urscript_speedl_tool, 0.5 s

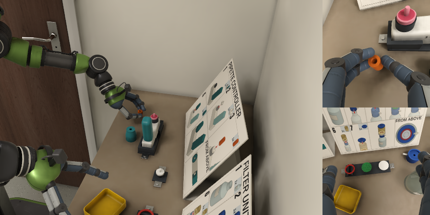R -149 583 440, 74 65 -19, -25 0 -97, 126, tips 0 -75 146, 12 74 147, -12 74 147. L -76 783 1004, 75 66 7, -16 28 -95, 12, tips 0 16 145, 12 -11 146, -12 -16 147. Base. Camera 828, 1 60 80, 100 -1 0

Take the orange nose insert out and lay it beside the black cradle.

speedl(in_tool([0.000, 0.000, 0.000, 0.00, 0.00, 0.00]), a=5) # right
rq_move(0) # right
set_thumb([0.000, 0.000, 0.000]) # right
set_index([0.000, 0.000, 0.000]) # right
set_middle([0.000, 0.000, 0.000]) # right
speedl(in_tool([-0.014, 0.005, 0.013, 0.00, 0.00, -0.01]), a=5) # left
rq_move(255) # left
set_thumb([0.000, 0.000, 0.000]) # left
set_index([0.000, 0.000, 0.000]) # left
set_middle([0.000, 0.000, 0.000]) # left
set_base([0.000, 0.000, 0.000])
